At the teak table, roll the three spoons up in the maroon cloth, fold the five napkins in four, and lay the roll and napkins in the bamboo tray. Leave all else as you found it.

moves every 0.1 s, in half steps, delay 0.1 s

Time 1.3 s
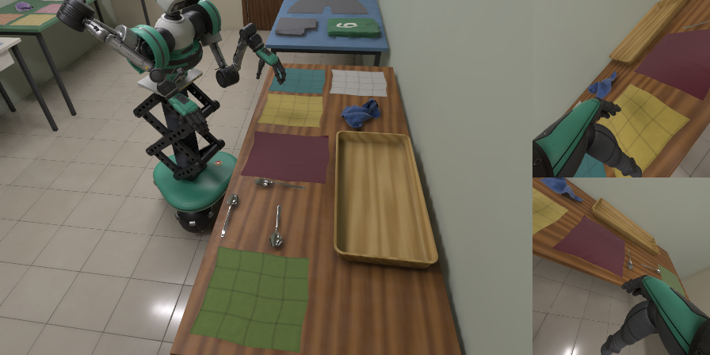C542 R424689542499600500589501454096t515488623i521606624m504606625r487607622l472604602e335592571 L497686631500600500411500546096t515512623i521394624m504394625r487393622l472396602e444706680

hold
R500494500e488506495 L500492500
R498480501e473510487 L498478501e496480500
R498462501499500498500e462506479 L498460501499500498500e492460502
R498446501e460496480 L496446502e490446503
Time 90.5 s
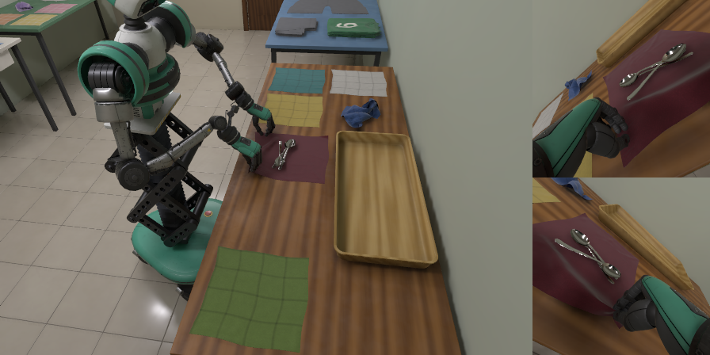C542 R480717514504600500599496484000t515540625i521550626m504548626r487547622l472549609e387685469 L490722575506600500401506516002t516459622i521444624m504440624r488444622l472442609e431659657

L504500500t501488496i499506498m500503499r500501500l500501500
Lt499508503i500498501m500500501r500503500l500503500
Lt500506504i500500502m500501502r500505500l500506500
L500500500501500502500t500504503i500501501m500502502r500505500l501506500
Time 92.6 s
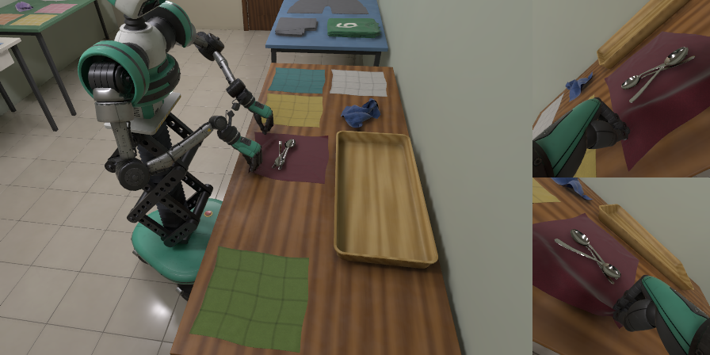C542 R480717514504600500599496484000t515540625i521550626m504548626r487547622l472549609e387685469 L491719574504600500401504516000t514455625i522450625m504451626r488453622l473451610e432658657

L500490500t501501500l500496500
Lt501501499
hold
Lt501497499i500501500m500501500
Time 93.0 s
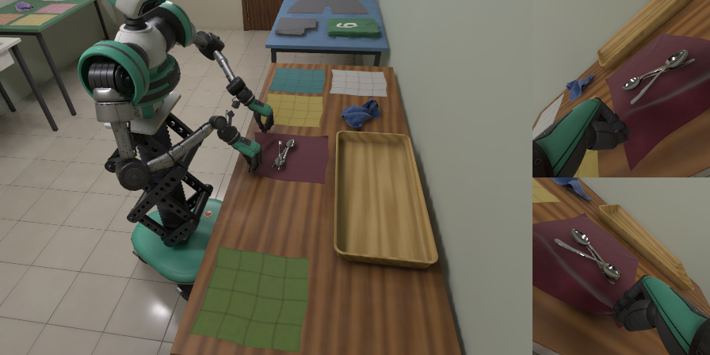C542 R480717514504600500599496484000t515540625i521550626m504548626r487547622l472549609e387685469 L491717574504600500401504516000t514459625i521450625m504449626r488449622l473447610e432658658

Lt502495499
hold
Lt501496499
Lt501497499i500501499
hold
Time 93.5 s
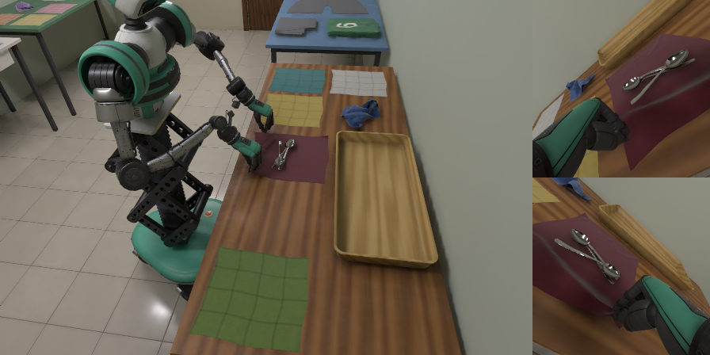C542 R480717514504600500599496484000t515540625i521550626m504548626r487547622l472549609e387685469 L491717574504600500401504516000t514458625i521449626m504449626r488449622l473447610e432658658

hold
Lt501497499m500500499
Lt501498499i500498500
Lt501497499
Lt501496499
Li500499500m500501500
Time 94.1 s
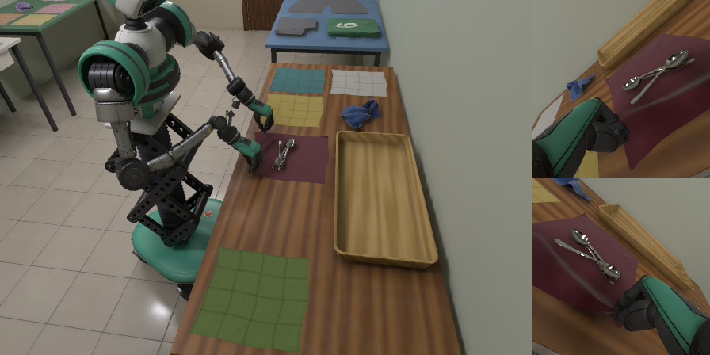C542 R480717514504600500599496484000t515540625i521550626m504548626r487547622l472549609e387685469 L491717574504600500401504516000t513460625i521451625m504449625r488449622l473447610e432658658

Li500498501
L499498503500504500500t501499499i500496500m500498500r500497500l500497500
L497498504500508500500t501502499i500494500m500496500r500496500l500496500
L494500505500512500500t501507499i500494499m500492500r500492500l500495500
L492500506500516500500t501503500i500494500m500496500r500497500
L489500510500520500500t501507500i500491500m500493500r500493500l500494500
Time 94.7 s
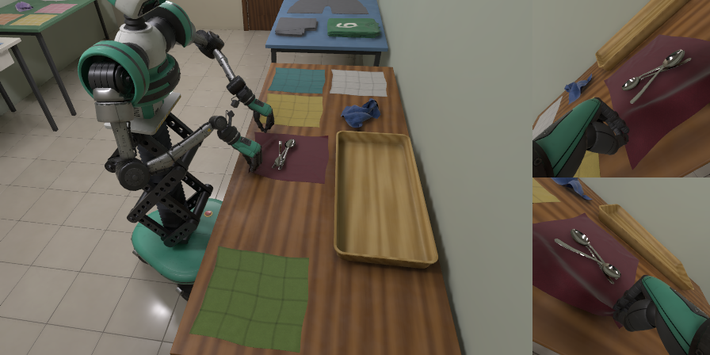C542 R480717514504600500599496484000t515540625i521550626m504548626r487547622l472549609e387685469 L491717575504600499402504521000t514461624i521447625m504446625r488445622l473444610e432656659

L489500510500524500500t501503500i500495500m500496500r500496500
L488502511500526500500t501505500i500494500m500494500r500494500l500493500
L489502513499528498500i500497500
L487502514499528498500t500505500i500495500m500495500r500495500l500495500
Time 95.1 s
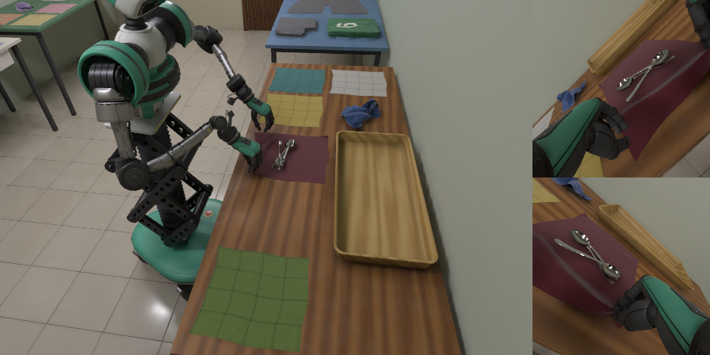C542 R480717514504600500599496484000t515540625i521550626m504548626r487547622l472549609e387685469 L489717577504600499407504536013t515467624i521439625m504439625r488439622l473437610e430651663

L487502514500528500500t500504500i500496500m500496500l500496500
L488502511500526500500t500505500i500495500m500495500r500496500l500495500
L491502509500522500500t500504500i500496500r500496500
L493502508497520499500t500504500i500496500m500496500r500496500l500496500
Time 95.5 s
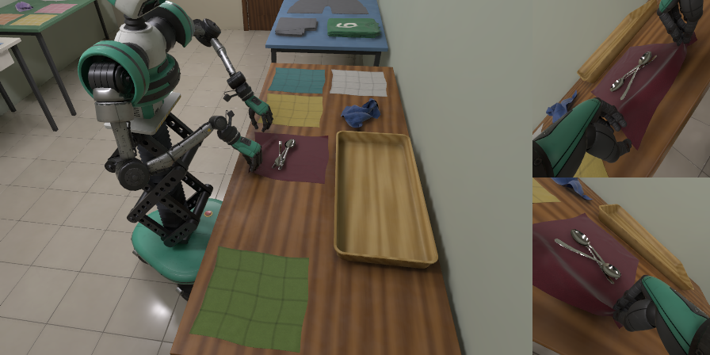C542 R480717514504600500599496484000t515540625i521550626m504548626r487547622l472549609e387685469 L486718579504600498415505553023t515472624i521434625m504434625r488434622l473431610e428645667

L495502507498516501500t500504500i500496500m500496500r500496500l500496500
L495502507500510500500t500504500i500496500m500496500r500496500l500496500
L496502502500506500500
L498504501
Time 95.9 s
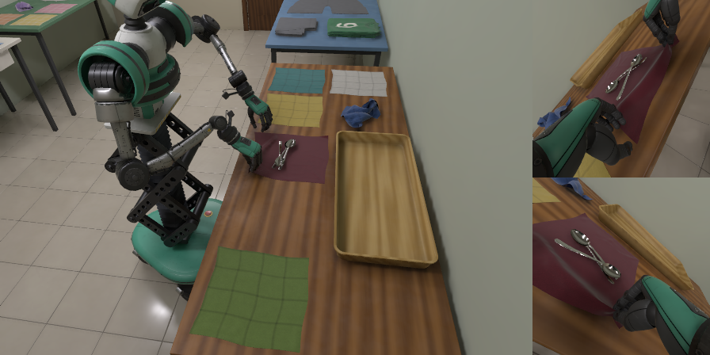C542 R480717514504600500599496484000t515540625i521550626m504548626r487547622l472549609e387685469 L485718581504600497422505562033t515477624i521429625m504429625r488429622l473426610e428641669

L500506500
L500508500
L500508500
L500508500
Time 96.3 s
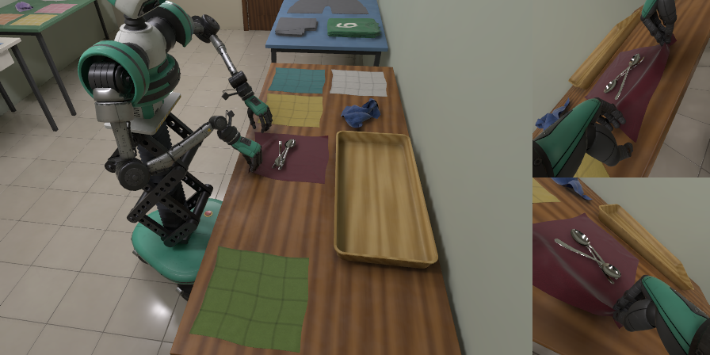C542 R480717514504600500599496484000t515540625i521550626m504548626r487547622l472549609e387685469 L485720581504600497422505563036t515478624i521428625m504428625r487427622l473425610e428642669

L499506498
L499506498
hold
hold
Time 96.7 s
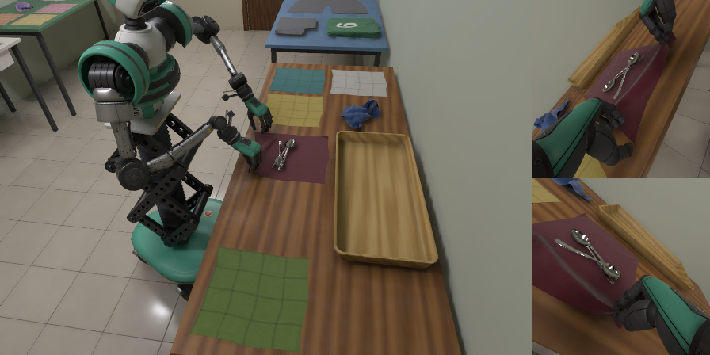C542 R480717514504600500599496484000t515540625i521550626m504548626r487547622l472549609e387685469 L484721581504600497422505563036t515478624i521428625m504428625r487427622l473425610e428643668

hold
Lt500498500r500502500l500502500
L502500499t501494500i500502500m500501500r500504500l500503500
Lt500498500m500502500r500503500l500501500
L504500498t500498500i500501500m500501500r500504500l500504500
L504498498t500493498i500504499m500503499
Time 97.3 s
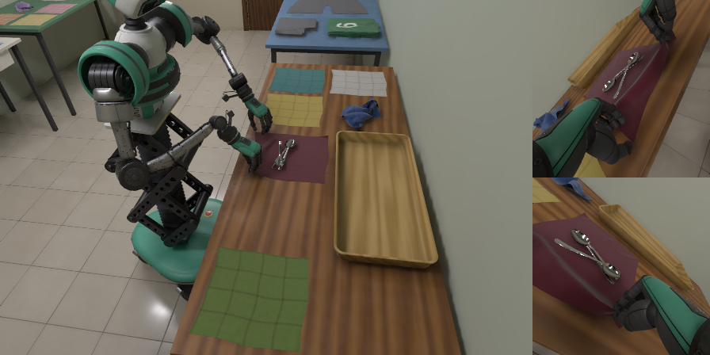C542 R480717514504600500599496484000t515540625i521550626m504548626r487547622l472549609e387685469 L485721581504600497422505563031t515474624i521429625m504428625r488430622l472427610e428643668

L504498498t500497500i500504500m500504500r500504500l500504500
L503498496m500504500l500503500
Lt500500501i500503501m500504501r500503500l500504500
L503500496t500499500i500504500m500504500
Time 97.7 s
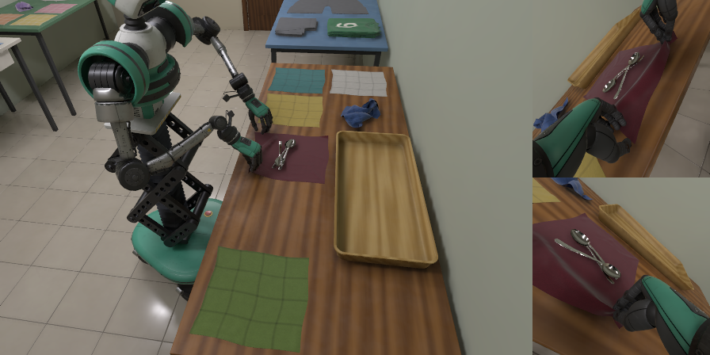C542 R480717514504600500599496484000t515540625i521550626m504548626r487547622l472549609e387685469 L485721580504600497422505563024t515471624i521433625m504432625r488434622l472431610e428643668

Lt500497500i500502500m500501500
Lt501489498i500505499m500503499
Lt500499500i500501500m500501500
Lt500494498i500505499m500503499
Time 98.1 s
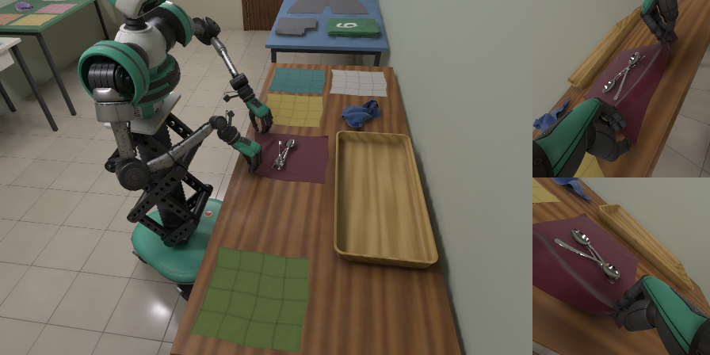C542 R480717514504600500599496484000t515540625i521550626m504548626r487547622l472549609e387685469 L486721580504600497422505563017t515468624i521436625m504435625r488436622l472434610e428644668

Lt499505501i500499500m500500501
hold
hold
L500500500499500498500
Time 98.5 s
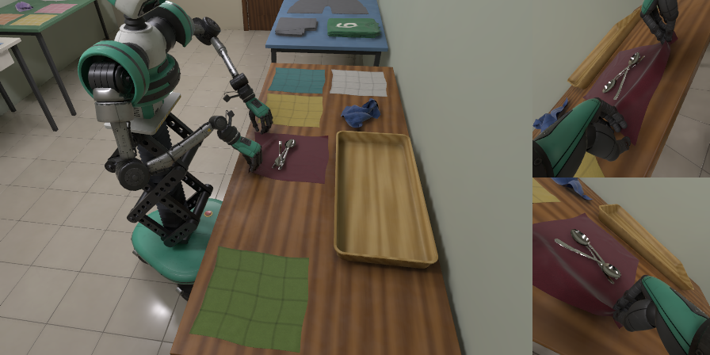C542 R480717514504600500599496484000t515540625i521550626m504548626r487547622l472549609e387685469 L486721580504600497422505563017t515468624i521437625m504436626r488436622l472434610e428644668

L498502501497500495500
L497502504495500494500
L497502504494500492500
L497504504494500492500
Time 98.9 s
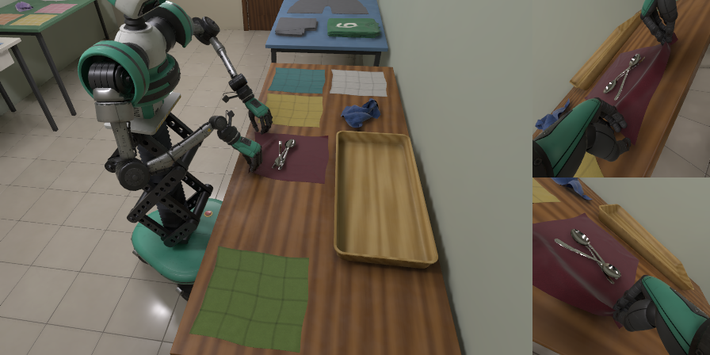C542 R480717514504600500599496484000t515540625i521550626m504548626r487547622l472549609e387685469 L486721580507600494423509563018t515469624i521437625m504436626r488436622l472434610e427644668

L496504502495500494500
hold
Lt500502501
hold
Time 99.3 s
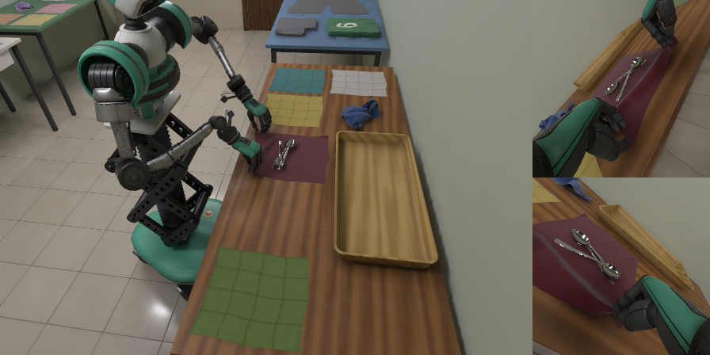C542 R480717514504600500599496484000t515540625i521550626m504548626r487547622l472549609e387685469 L485721580511599491423514562017t515468624i521437625m504436626r488436622l472434610e426643669

Lt501503501
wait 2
L502506499t501503501
L505506497
L507506496t501503501
L506508495
L508508494
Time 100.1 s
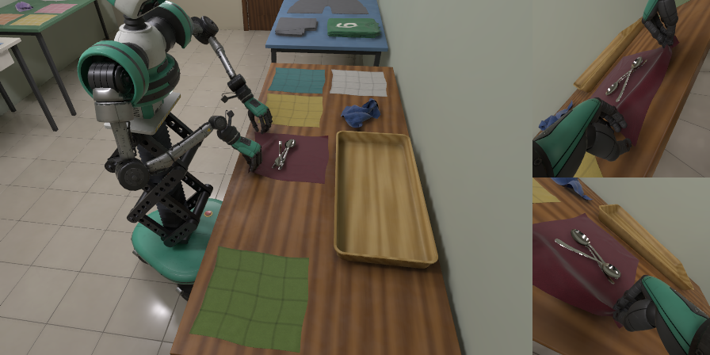C542 R480717514504600500599496484000t515540625i521550626m504548626r487547622l472549609e387685469 L486721580511599492423514562020t515471625i521437625m504436626r488436622l472434610e426643669

hold
L507510496t501498500
L505510497t501495499
hold
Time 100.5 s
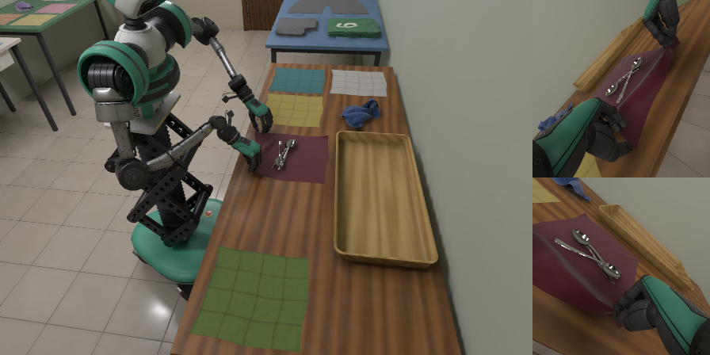C542 R480717514504600499599496484000t515540625i521550626m504548626r487547622l472549609e387685469 L487721579511599492423513563024t514475625i521437625m504436626r488436622l472434610e427644668

Lt502493499
Lt502494499
Lt502494499
Lt501494499
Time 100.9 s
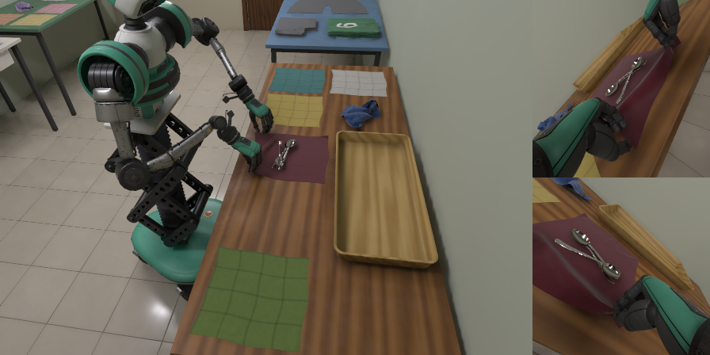C542 R480717514504600500599496484000t515540625i521550626m504548626r487547622l472549609e387685469 L487721579511599492423513563020t515471625i521437625m504436626r488436622l472434610e427644668

hold
hold
hold
L502506499501500502500t500499500
L502506499505500504500t500501500
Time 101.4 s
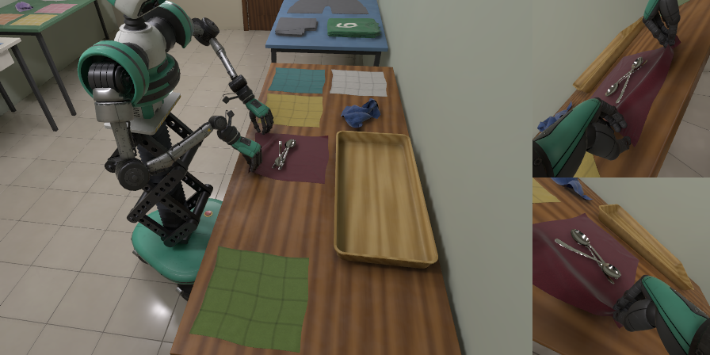C542 R480717514504600500599496484000t515540625i521550626m504548626r487547622l472549609e387685469 L487721579511599492423514563015t516467624i521437625m504436626r488436622l472434610e427645668

L502506499505500506500
L502506499505500506500
L502504499505500506500t500502500
L502504499505500506500
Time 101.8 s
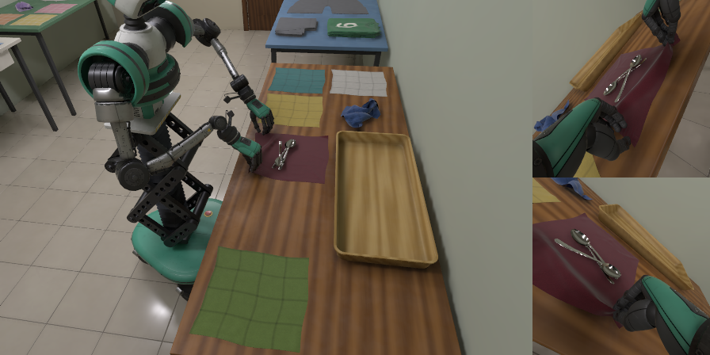C542 R480717514504600500599496484000t515540625i521550626m504548626r487547622l472549609e387685469 L487722578507600495423509563016t516467624i521437625m504436626r488436622l472434610e428645667

Lt499503501
Lt499503501
Lt499504501
Lt499502501i500501500m500502499r500502500l500501500
Lt500498500r500506500l500505500
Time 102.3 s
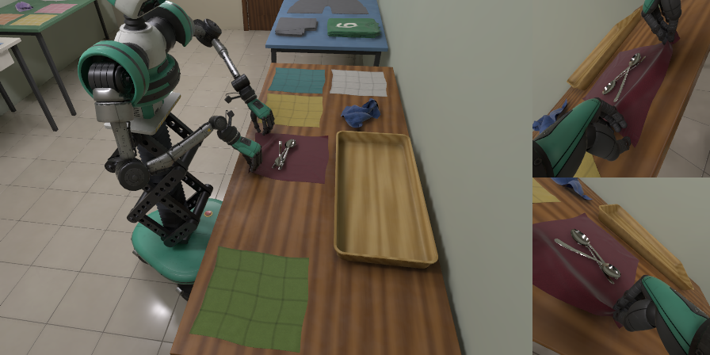C542 R480717514504600500599496484000t515540625i521550626m504548626r487547622l472549609e387685469 L488722578505600497423506563016t516467624i521437625m504436626r488436622l472434610e429646666

L501504502t500492498i500504499m500504499
L503504501t501485495i500507498m500505498l500504499
Lt501482493i499509497m500505498r500502500l500502499
Lt501487495m500504499r500502500l500502500
